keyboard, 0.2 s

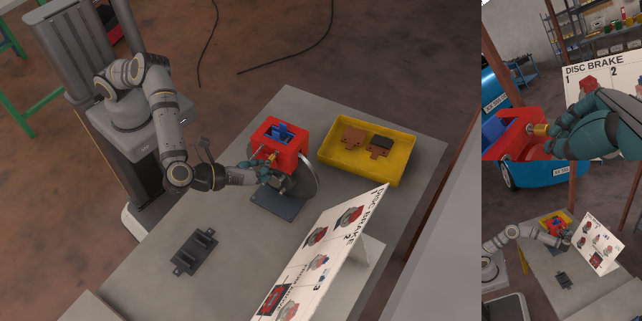R -30 730 577, 54 42 73, 80 0 -59, 4, tips 13 31 105, 17 46 104, 3 48 106. Base. Camera 993, -9 77 63, 99 12 0

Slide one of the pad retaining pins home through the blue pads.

> d4 w6 z2
